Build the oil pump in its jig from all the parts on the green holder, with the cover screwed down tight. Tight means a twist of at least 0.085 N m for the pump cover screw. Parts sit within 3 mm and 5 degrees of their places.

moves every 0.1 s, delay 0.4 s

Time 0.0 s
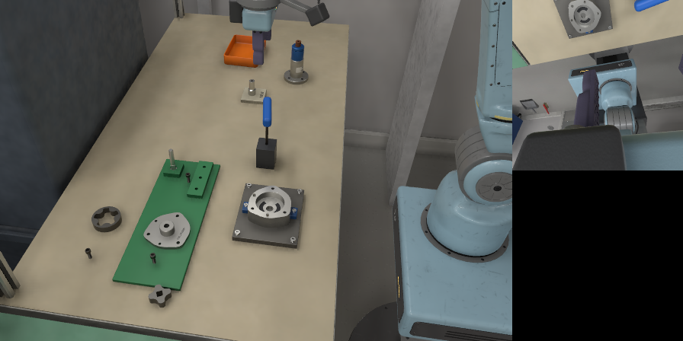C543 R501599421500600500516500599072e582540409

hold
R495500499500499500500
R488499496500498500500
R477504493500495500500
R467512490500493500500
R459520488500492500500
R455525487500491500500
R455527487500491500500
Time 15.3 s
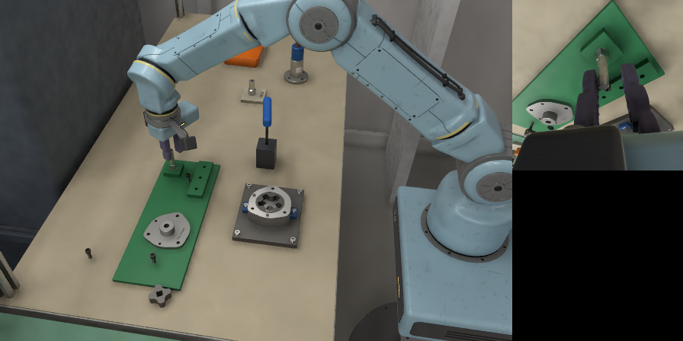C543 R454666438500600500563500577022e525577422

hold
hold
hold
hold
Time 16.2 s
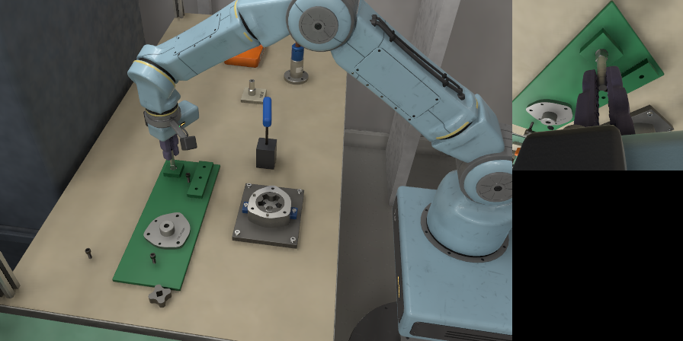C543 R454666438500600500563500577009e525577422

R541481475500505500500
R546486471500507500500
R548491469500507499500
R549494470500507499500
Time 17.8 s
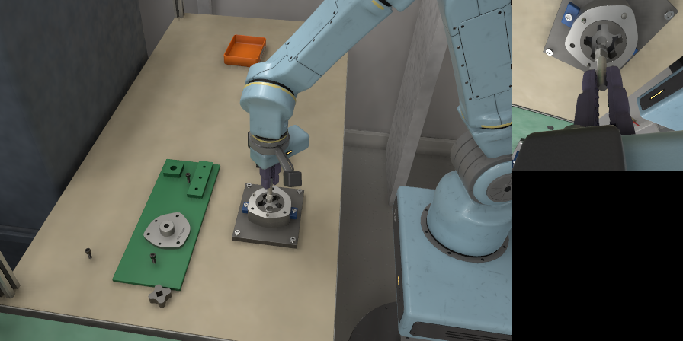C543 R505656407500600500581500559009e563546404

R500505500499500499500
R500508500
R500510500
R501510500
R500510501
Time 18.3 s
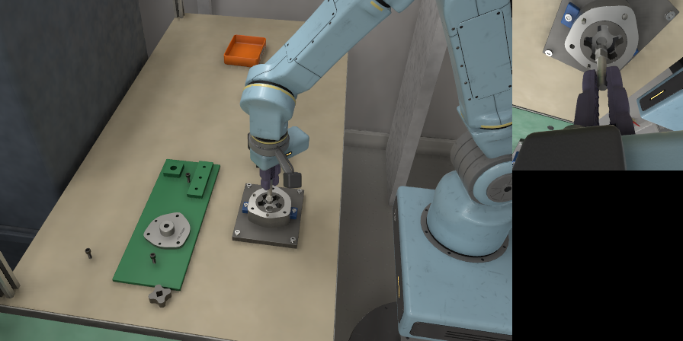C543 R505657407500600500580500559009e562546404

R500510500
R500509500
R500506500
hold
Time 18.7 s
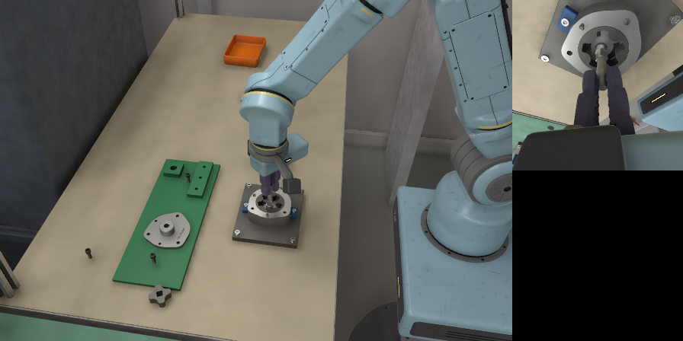C543 R505661408501600499580500559009e559548404

hold
R500500500
hold
hold
hold
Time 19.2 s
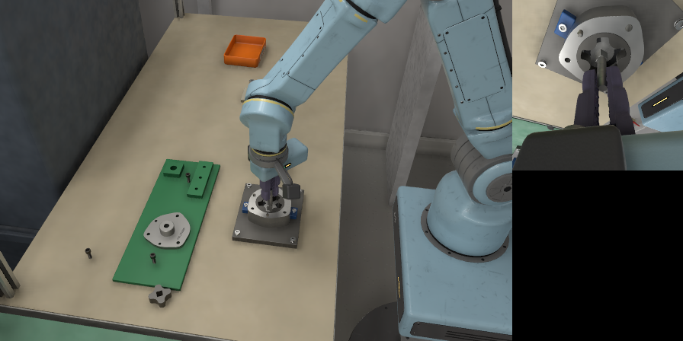C543 R505664408501600499581500559009e557549404

R500500500500500500514
R500500500500500500509
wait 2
R499500500
R498500499
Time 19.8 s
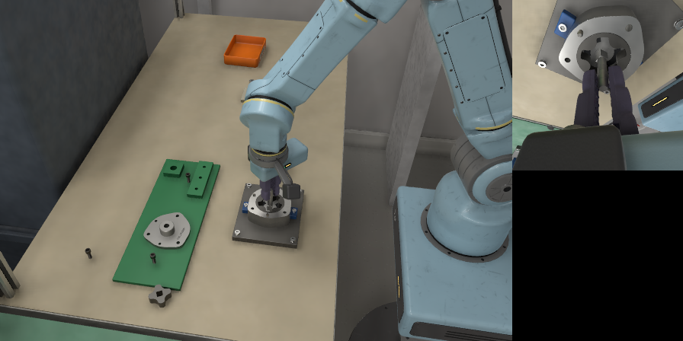C543 R505664408501600499580500559015e557549404

R498496499
R499487499
R496480496500503500504
R486480488500509500500
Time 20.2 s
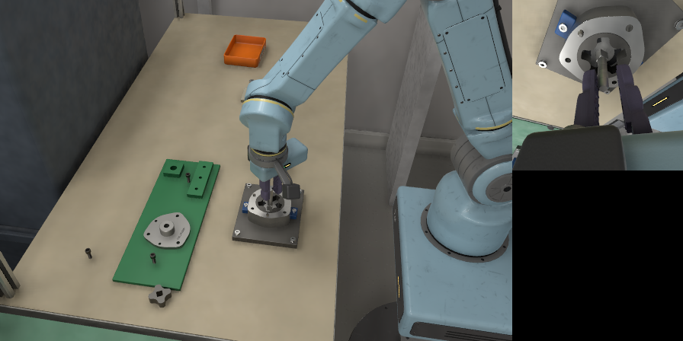C543 R505664408501600499580500559018e557549404

R475485479500515500510
R464493471500522500500
R458500465500526500505
R455505463501527500500
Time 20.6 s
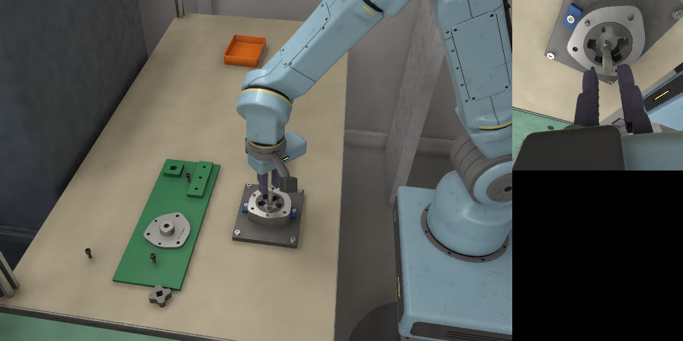C543 R503657406500600499583500556021e560547404

R457507464501526500505
R456509463500526501500
R456512464500526501505
R458514465500526500500
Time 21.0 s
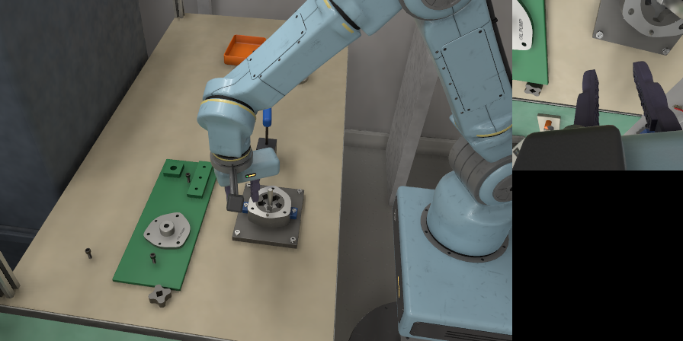C543 R487655393501600500597500526032e553551396

R460517466499525500500
R465521471500521501500
R473521479500516501500
R483519487500509501500
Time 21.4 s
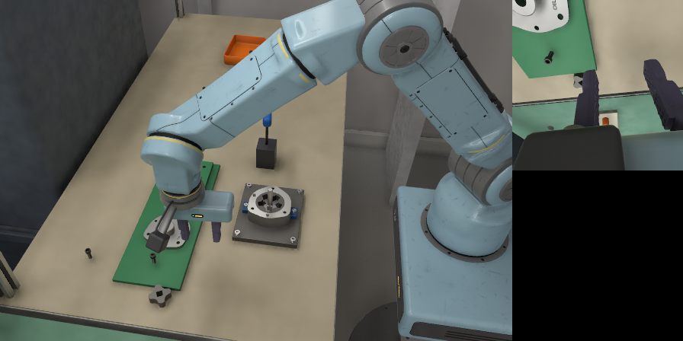C543 R469659376500600501599500486042e540563383

R492514496499504501500
R498507499
R500502500500500500500
R500500500
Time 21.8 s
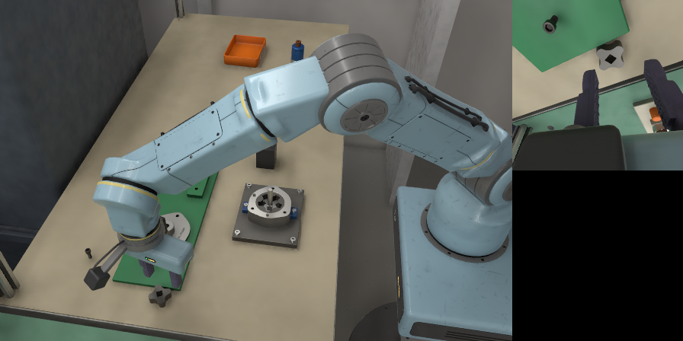C543 R456668364501600500591500459042e529578373

hold
R500503500
R501509499
R502515498
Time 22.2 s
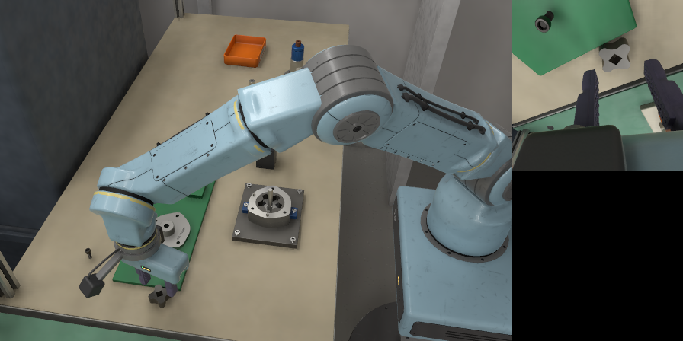C543 R455671364500600500590500457042e527581372

R502515498
R501511499501500500500
hold
R500501500
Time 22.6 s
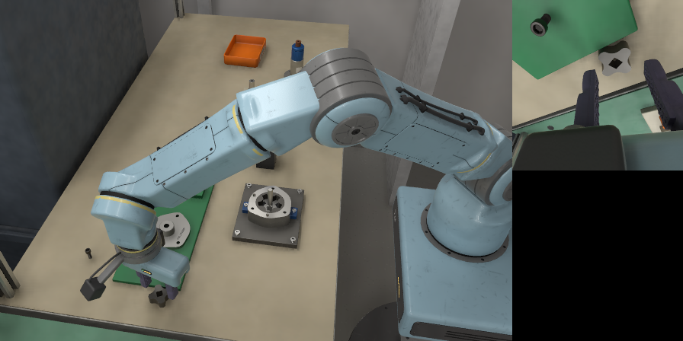C543 R455673363500600500590500457042e526582371

R501500500500500500490
hold
hold
hold
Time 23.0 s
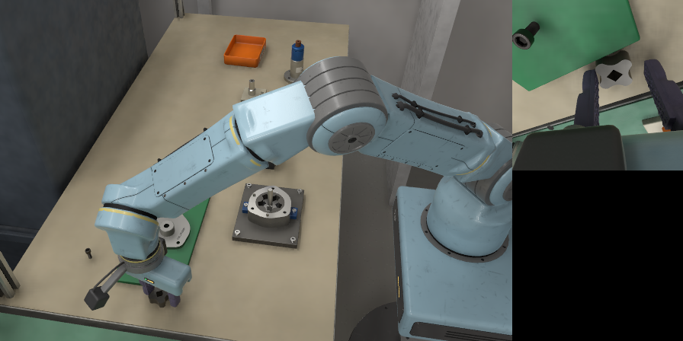C543 R455677363500600501590500457042e525584370

R500500500500500500468
hold
hold
hold
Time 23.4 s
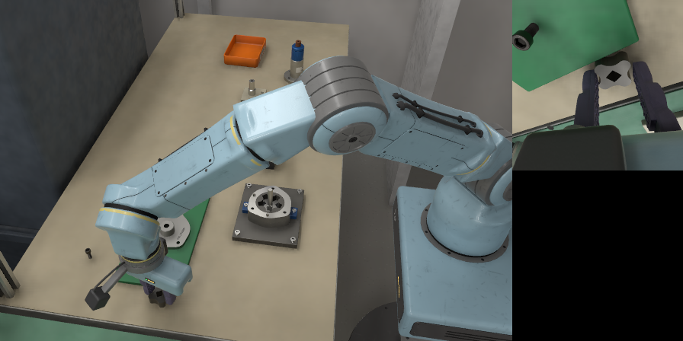C543 R456677363500600501590500457032e526584370

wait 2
R501491500
R503481502500499500500
R511473509499493500500
R519471517499487500500
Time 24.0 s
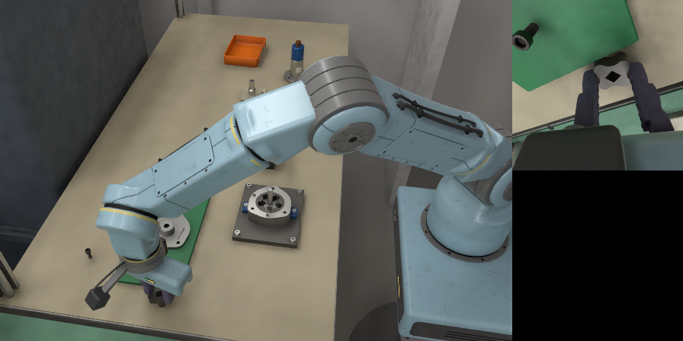C543 R456677363500600501590500457028e526584370

R529471526500482500500
R536475531501478500500
R538480533500476499500
R539484535500475499500
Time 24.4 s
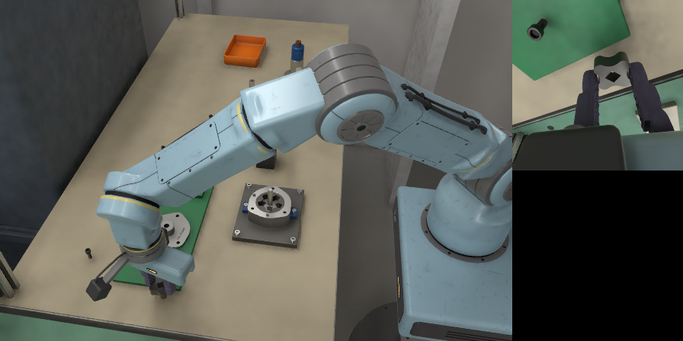C543 R458671365500600501592500461028e529579372

R540486535500474500500
R541488535500474500500
R541491535500474499500
R541494536500474499500
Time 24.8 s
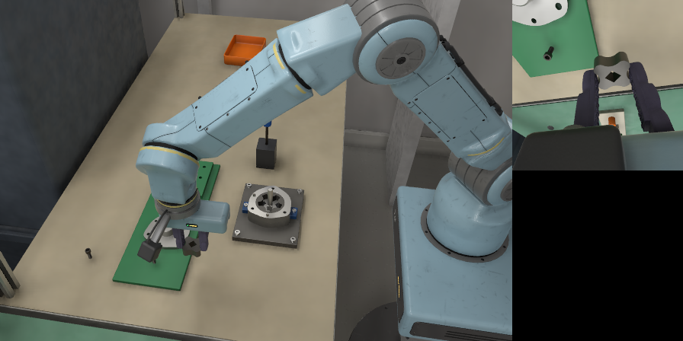C543 R471659377500600500600501491028e540563382

R537497532500476500500
R531501527500480500500
R522505519500486499500
R512507511501492499500
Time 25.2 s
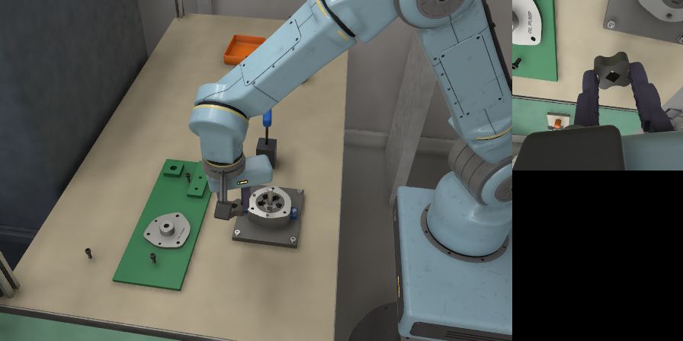C543 R489654393499600500595501530028e553552395

R505505504
R502501501500499500500
hold
R500500500
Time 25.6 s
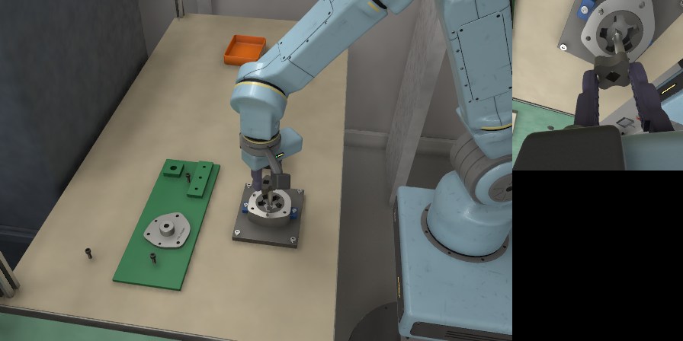C543 R502654405500600499582501557028e562547402

hold
R500503500
R501505500
R500508500
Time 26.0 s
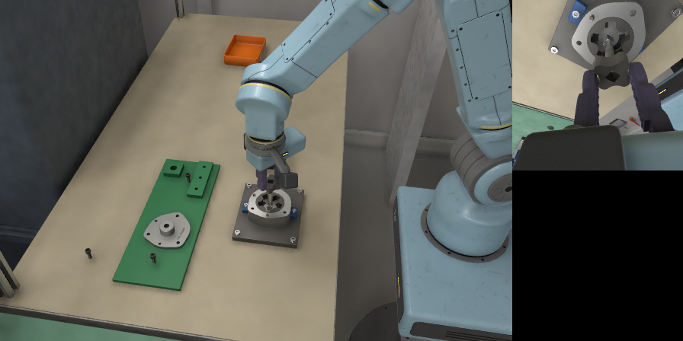C543 R503656406500600500580500560028e562547403

R500511500
R500515500
R500518500
R500517500
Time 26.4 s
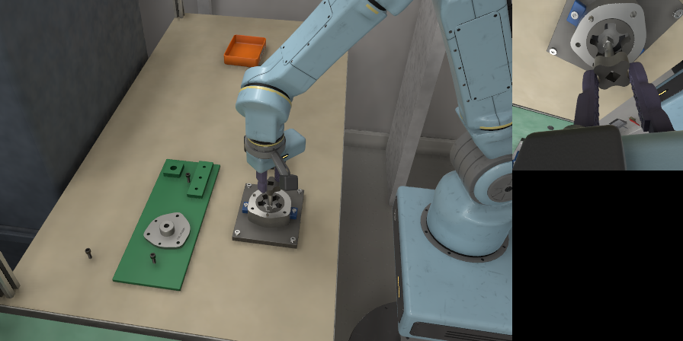C543 R503657406500600500580500560028e561547403

R500514500
R500510500
R500508500
R500505500
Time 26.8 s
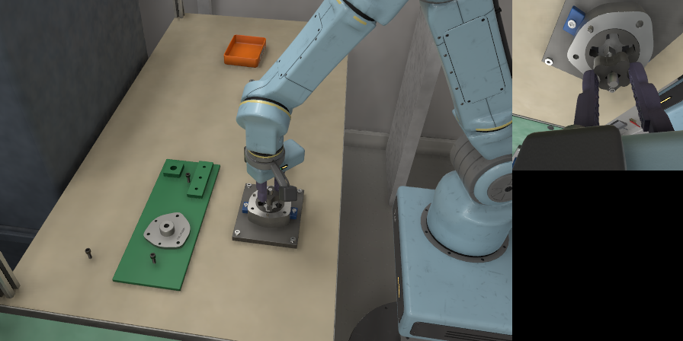C543 R503664406500600500580500560028e556549403

hold
hold
hold
R499500499500500501514
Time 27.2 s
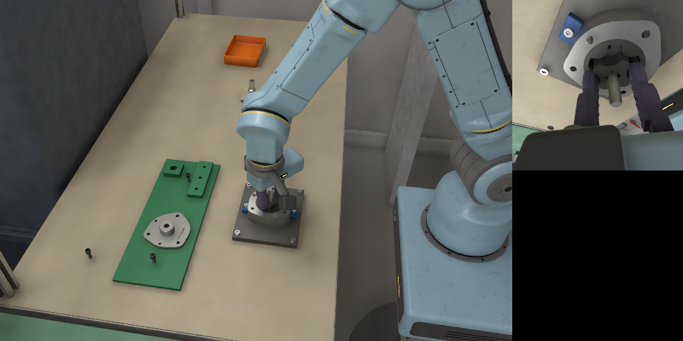C543 R503669406500600500580500560028e553551403

R498500499500500501506
hold
hold
R501499500
R501497500
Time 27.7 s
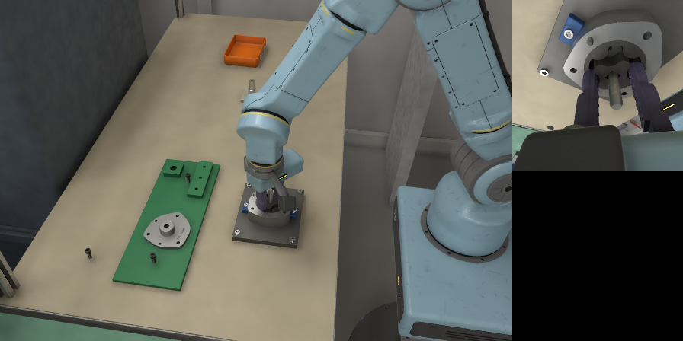C543 R503669406499600500580501560029e552551403

R500495501
R501494502
R503495502500500499491
R504498502
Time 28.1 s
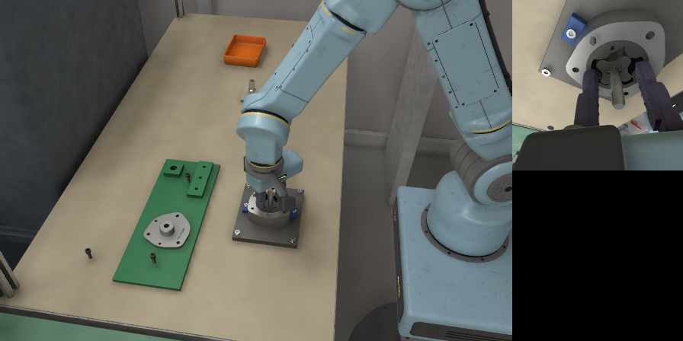C543 R503669406499600500580501560034e552551403

R503502503500500500482
R502504502
R501505500
R500506500
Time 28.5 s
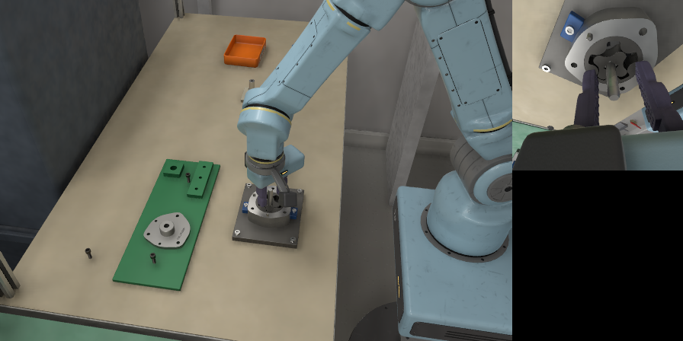C543 R504666406500600500580500560033e554550403

R500507500
hold
hold
hold
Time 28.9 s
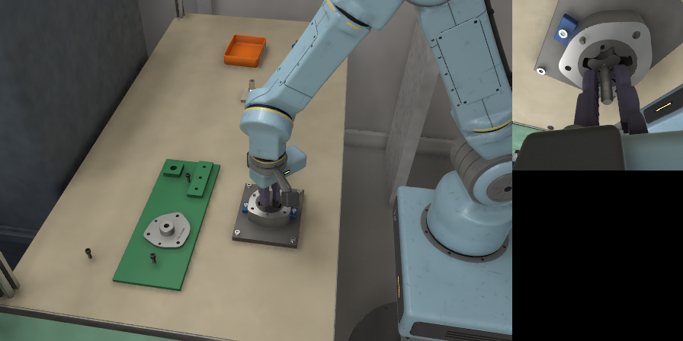C543 R504668407500600500580501560015e554551403

R501500500
R501497500
R500489500
R500482500
R500475500
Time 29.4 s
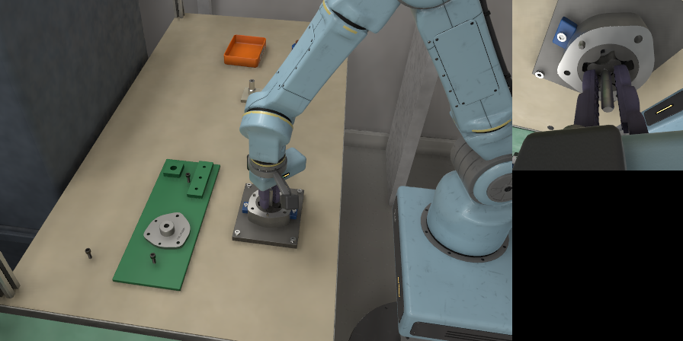C543 R504669407500600500580500560015e553551403

R497472499500500500507
R483476495
R468484492500499500512
R456493489
